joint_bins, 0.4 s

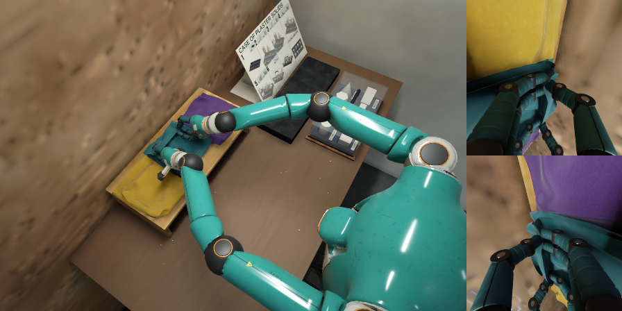R joints 91 31 -82 53 -129 37 67, 780 -78 167, 79 15 -59, -61 11 -79, 0, tips 0 -11 144, 12 1 146, -12 3 146. L joints 92 25 -80 48 -131 40 65, 781 45 168, 79 -12 -59, 60 7 79, 0, tips 0 9 144, 12 -3 145, -12 -3 146. Torso joints 477. Base. Camera 218 371 1121, 30 -41 -86, -84 -54 -4

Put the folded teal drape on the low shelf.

128 122 129 115 144 127 111 0 128 128 128 128 128 128 128 128 128 129 122 130 114 144 128 110 0 128 128 128 128 128 128 128 128 128 128 128 128 128
